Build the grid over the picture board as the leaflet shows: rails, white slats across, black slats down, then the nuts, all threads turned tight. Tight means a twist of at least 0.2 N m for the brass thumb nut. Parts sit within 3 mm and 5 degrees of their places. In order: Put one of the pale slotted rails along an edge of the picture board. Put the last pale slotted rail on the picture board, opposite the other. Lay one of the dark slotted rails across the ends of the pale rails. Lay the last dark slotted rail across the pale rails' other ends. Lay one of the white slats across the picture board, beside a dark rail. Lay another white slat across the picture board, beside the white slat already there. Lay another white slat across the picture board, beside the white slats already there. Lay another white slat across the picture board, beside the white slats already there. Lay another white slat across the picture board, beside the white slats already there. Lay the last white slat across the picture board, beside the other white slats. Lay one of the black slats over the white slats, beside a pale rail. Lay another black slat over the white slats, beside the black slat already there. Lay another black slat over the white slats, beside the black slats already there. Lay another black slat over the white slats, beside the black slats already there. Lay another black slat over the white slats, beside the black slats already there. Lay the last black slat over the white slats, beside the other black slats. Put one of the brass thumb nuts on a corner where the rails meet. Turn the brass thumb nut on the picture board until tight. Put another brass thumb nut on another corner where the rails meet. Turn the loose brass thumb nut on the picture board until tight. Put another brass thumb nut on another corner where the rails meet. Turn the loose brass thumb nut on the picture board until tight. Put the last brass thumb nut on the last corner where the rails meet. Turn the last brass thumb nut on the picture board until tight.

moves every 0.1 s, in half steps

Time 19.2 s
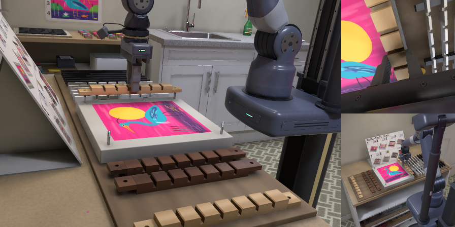C520 R478563470499600500462500592030e539449492

R501510502
R501520502
R501524502
R501526504
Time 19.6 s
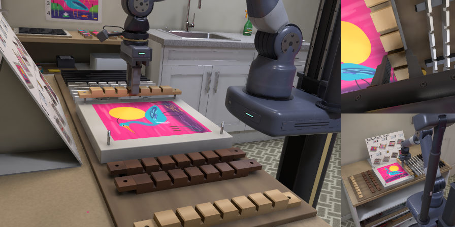C520 R477565470499600499462500592030e537449492

R501530504
R501532504
R501514502500500500500
hold
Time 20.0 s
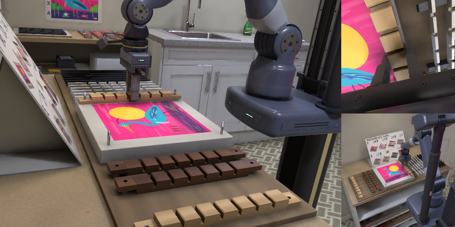C520 R477569470499600499462501592030e535451491

hold
R501500504500500500511
hold
hold
hold
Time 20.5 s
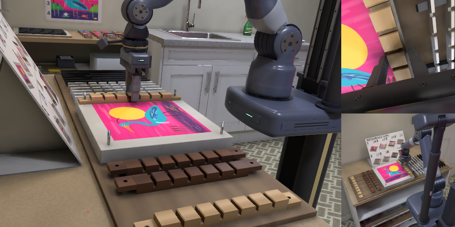C520 R477569471499600499462501592041e535451491

R502494499
R503474495
R508454485
R520456456
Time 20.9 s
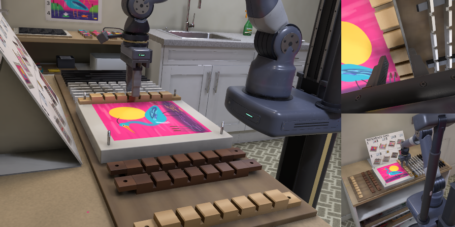C520 R478564469500600499462500592041e538449491

R534470425
R540486409
R541494406
R541498406
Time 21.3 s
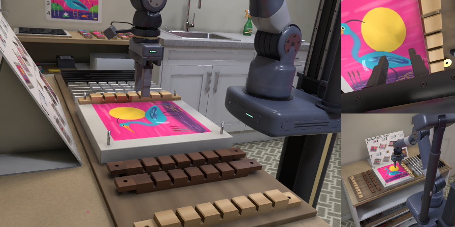C520 R486560450499600500462500592041e544448484

R541500406500500500500
R541500405
R542500408
R542498408
